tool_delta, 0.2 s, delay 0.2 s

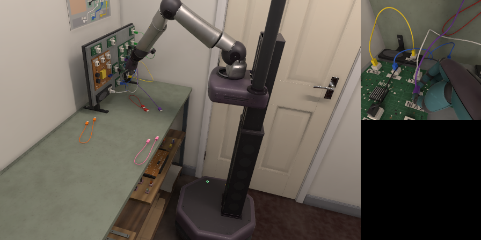R -290 590 1594, -60 5 80, 4 100 -3, 5, tips 16 32 124, 16 59 126, 7 45 62, -10 44 55, -22 42 50. Base. Camera 1667, 4 53 85, 100 -7 0

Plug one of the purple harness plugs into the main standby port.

R494497508499499497495t502526490i505475489m500500501r500500500l501500501 B500500500
